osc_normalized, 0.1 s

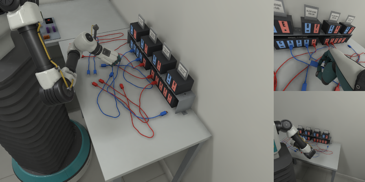R 275 -413 71, 40 0 -92, 3 -100 2, 0, tips 16 37 106, 19 53 108, 7 45 63, -10 42 56, -22 42 51. Base. Camera -555 -718 825, 65 13 -75, 25 -97 6

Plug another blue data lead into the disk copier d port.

[0.030, -0.010, -0.008, 0.004, -0.002, -0.069, 1.00, 0.000, 0.000, 0.000, 0.000, 0.000, 0.000, 0.000, 0.000, 0.000, 0.000, 0.000, 0.000, 0.000, 0.000, 0.000, 0.000, 0.000, 0.000]
